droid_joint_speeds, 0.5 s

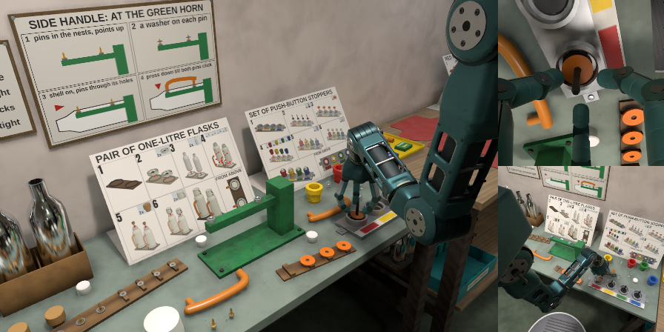R joints 31 2 109 -18 -75 -152, 375 -219 807, 1 0 -100, -50 86 0, 39, tips 0 -28 152, 23 13 153, -24 14 153. Torso joints 684. Base. Camera -46 627 1391, 63 -64 -44, -73 -68 -5

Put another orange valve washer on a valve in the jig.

[-0.58, -0.17, 0.30, -0.23, -0.28, 0.32, 0.58, 0.000, -0.018, 0.000, 0.016, 0.010, 0.000, -0.017, 0.010, 0.000, 0.000, 0.000, 0.000, 0.000]
